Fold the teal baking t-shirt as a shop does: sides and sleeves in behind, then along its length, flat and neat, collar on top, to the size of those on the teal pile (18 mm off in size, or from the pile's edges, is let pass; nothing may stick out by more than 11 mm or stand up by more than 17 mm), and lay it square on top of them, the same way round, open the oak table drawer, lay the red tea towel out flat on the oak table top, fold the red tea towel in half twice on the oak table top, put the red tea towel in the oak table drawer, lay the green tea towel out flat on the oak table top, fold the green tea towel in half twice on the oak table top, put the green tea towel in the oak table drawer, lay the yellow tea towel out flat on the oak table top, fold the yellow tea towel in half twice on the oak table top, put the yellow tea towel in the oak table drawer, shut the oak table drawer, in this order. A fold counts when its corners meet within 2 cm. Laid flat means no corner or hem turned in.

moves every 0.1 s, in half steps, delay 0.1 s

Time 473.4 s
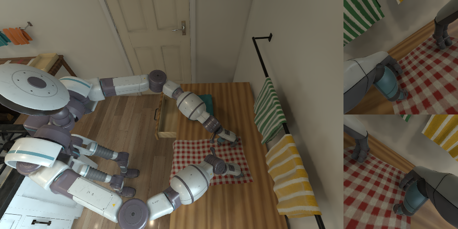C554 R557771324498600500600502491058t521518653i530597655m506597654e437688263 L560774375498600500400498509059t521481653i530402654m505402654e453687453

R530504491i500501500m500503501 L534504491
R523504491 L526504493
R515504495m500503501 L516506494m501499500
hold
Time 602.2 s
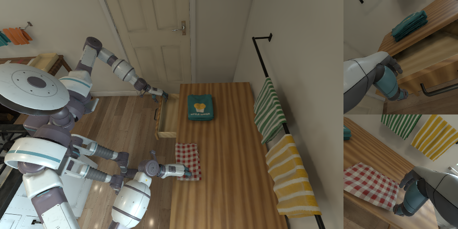C554 R481754321513599500599487498062t522516653i530599655m506599655e395698218 L439785496510599500401510495060t521482654i530402655m506402655e328663538

L500512500
L500510500
L500510500
L499512502
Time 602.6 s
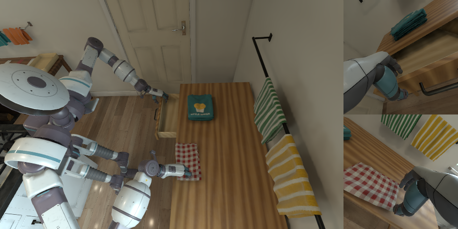C554 R481754321513599500599487498062t522516653i530599655m506599655e395698218 L439788496510599500401510495060t521482654i530402655m506402655e330664538

hold
hold
hold
L493500500
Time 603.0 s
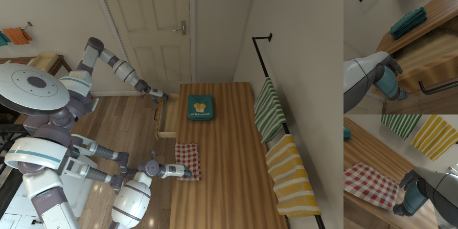C554 R481754321513599500599487498062t522516653i530599655m506599655e395698218 L439789496510599500401510495060t521482654i530402655m506402655e331664538

L483500501
L473500502
L467500503
L465502503
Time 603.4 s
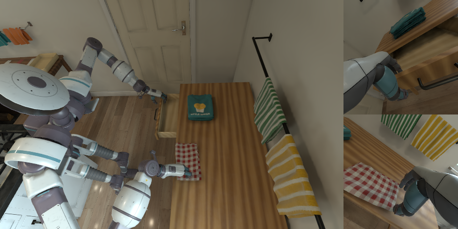C554 R481754321513599500599487498062t522516653i530599655m506599655e395698218 L435789496510599500401510495060t521482654i530402655m506401655e328664538

L462502504
L459502505m500506499e454498494
L456502505i500503500m500507499
L456502505m500508499
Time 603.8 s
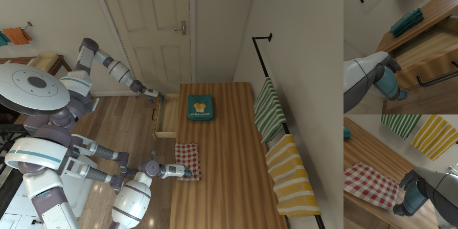C554 R481755321513599500599487498062t522516653i530599655m506599655e395698218 L428789497511599500401511495063t521482654i530400655m506397655e320663537

L459502505i499504500m500509499
L459504505m500509498
L459504505m500509498
L459502505i500503499
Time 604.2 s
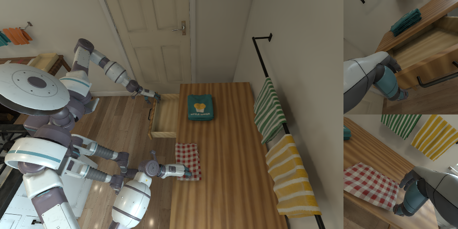C554 R481754321513599500599487498062t522516653i530599655m506599655e395698218 L419789497511599500401511496061t521482654i529402655m506400654e310662534

L459502505m500508499
L462502504
L466502504i500501500m501508499
L473502504
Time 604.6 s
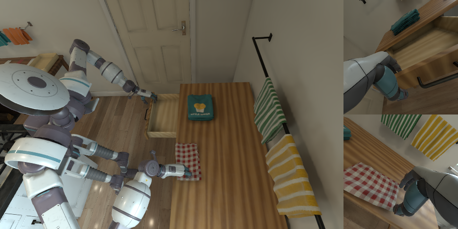C554 R481754321513599500599487498062t522516653i530599655m506599655e395698218 L412789498511599500401511496060t521482654i530403654m506401654e303661532

L479502503
Li500500501
hold
Li500499500m499507499
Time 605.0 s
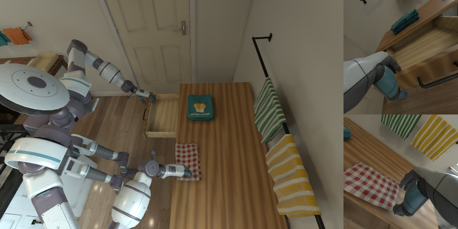C554 R481754321513599500599487498062t522516653i530599655m506599655e395698218 L409789498511599500401511495059t521482654i530403655m506402654e300661531

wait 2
L492502502
L486502503
L483502504
L483502504
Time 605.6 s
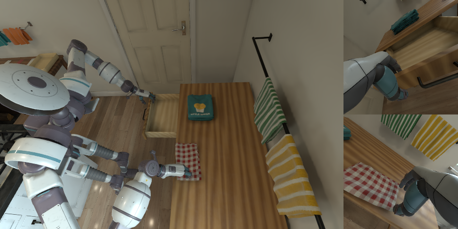C554 R481754321513599500599487498062t522516653i530599655m506599655e395698218 L409789498511599500401511496060t521482654i530402654m506402654e300661531

L484502502
L484504502
L484504502
L483502504
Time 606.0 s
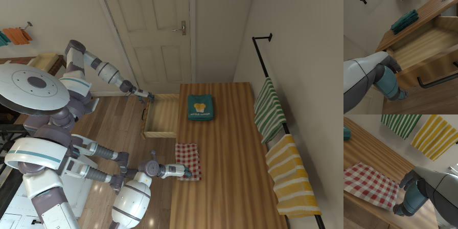C554 R481754321513599500599487498062t522516653i530599655m506599655e395698218 L406789499511599500401511496060t521482654i530402654m506402654e297661530

L483502504
L483502504
L484502502
L484502502
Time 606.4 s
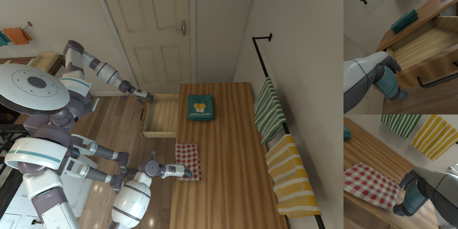C554 R481754321513599500599487498062t522516653i530599655m506599655e395698218 L404789499511599500401511496060t521482654i530402654m506402654e294660529

hold
hold
hold
L507492500
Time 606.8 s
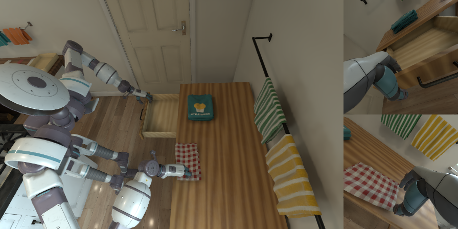C554 R481754321513599500599487498062t522516653i530599655m506599655e395698218 L402789499511599500401511496060t521482654i530402654m506401655e293660528

L517476499
L517448496
L510426492m501503499
L511428486502500501500m500496500
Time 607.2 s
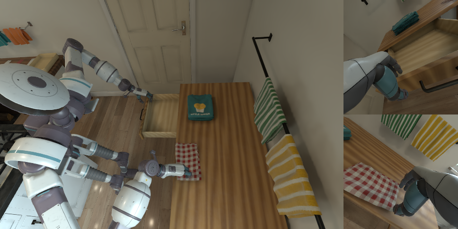C554 R481754321513599500599487498062t522516653i530599655m506599655e395698218 L405784499510599500401510495057t521482654i530402654m506408654e295655529

L519442479m500494501
L536458466501500503500m500494501
L550466451500500504500
L561472439500500504500
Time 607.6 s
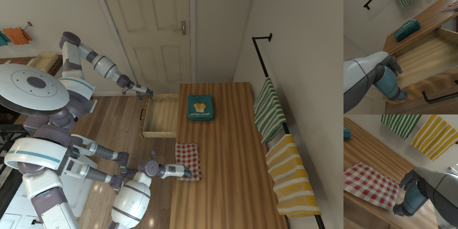C554 R481754321513599500599487498062t522516653i530599655m506599655e395698218 L409770494509600501401509495059t521482654i530402654m506403654e299644529

L565476432
L564478427501500503500
L561480427
L556484431499502502500
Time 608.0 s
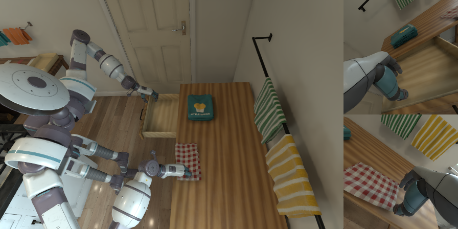C554 R481754321513599500599487498062t522516653i530599655m506599655e395698218 L424764478506600500400506495060t521482654i530402654m506402654e321648536

L551486435500504500500
L548486436500504496500
L548486433500504496500
L547488430500504496500
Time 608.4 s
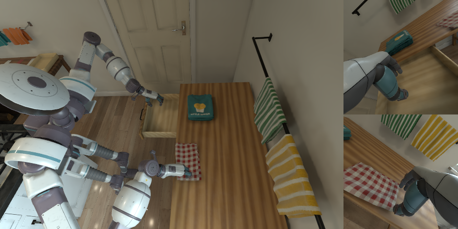C554 R481754321513599500599487498062t522516653i530599655m506599655e395698218 L434762466507600500400507497060t521482654i530402654m506402654e333654538

L547488430500504496500
L545490429500504496500
L547490428500504496500
L542490427499504497500
